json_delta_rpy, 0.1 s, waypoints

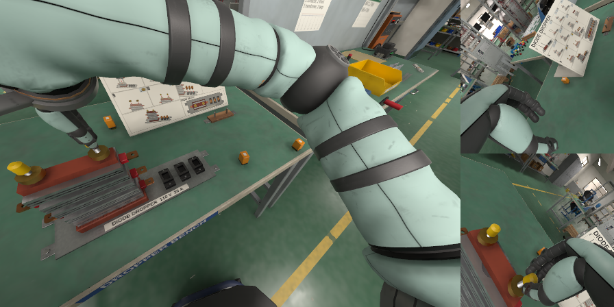R 464 126 206, 4 1 -100, 84 55 4, 7, tips 12 29 104, 20 49 105, 5 47 105. L 466 371 322, 0 0 -100, -98 20 0, 33, tips 12 -17 105, 20 -62 105, 5 -62 106. Base. Camera 234 -25 398, 60 -26 -76, -29 -95 9

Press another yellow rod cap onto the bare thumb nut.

{"right": {"position": {"x": -0.1, "y": -0.3, "z": -7.2}, "rotation": {"roll": -0.2, "pitch": 0.7, "yaw": 0.0}, "grip": 0.00, "thumb": {"thumb_x": 0.5, "thumb_y": 8.1, "thumb_z": -2.4}, "index": {"index_x": -1.1, "index_y": -3.9, "index_z": -1.4}, "middle": {"middle_x": 0.2, "middle_y": -3.5, "middle_z": -2.5}}, "left": {"position": {"x": 0.0, "y": 0.2, "z": -0.1}, "rotation": {"roll": 0.2, "pitch": -0.1, "yaw": 0.8}, "thumb": {"thumb_x": 0.0, "thumb_y": 0.1, "thumb_z": 0.0}}, "base": {"forward": 0.1, "left": -0.1, "turn_left": 0.0}}
